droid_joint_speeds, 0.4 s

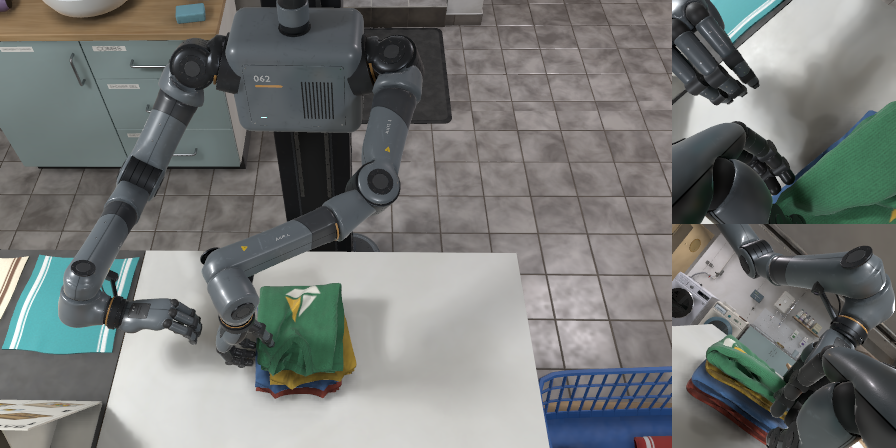R joints 29 31 2 79 102 -93 -71, 581 -193 111, 2 57 -82, 3 82 57, 10, tips 16 33 123, 25 60 125, 6 60 124, -14 61 121. L joints 73 8 -55 57 66 -91 -32, 611 -47 107, -2 53 -85, -3 85 53, 30, tips 17 -24 123, 26 -70 125, 6 -70 124, -15 -70 121. Torso joints 719. Base. Camera 1189 177 1284, -60 -6 -80, -6 100 -3

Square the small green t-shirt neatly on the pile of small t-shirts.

[0.00, 0.00, 0.00, 0.00, 0.00, 0.00, 0.00, 0.89, 0.000, 0.000, 0.000, 0.000, 0.000, 0.000, 0.000, 0.000, 0.000, 0.000, 0.000, 0.000, 0.10, -0.15, -0.01, -0.21, 0.01, 0.04, -0.02, 0.69, 0.000, 0.000, 0.000, 0.000, 0.000, 0.000, 0.000, 0.000, 0.000, 0.000, 0.000, 0.000, 0.000, 0.000, 0.000, 0.000]
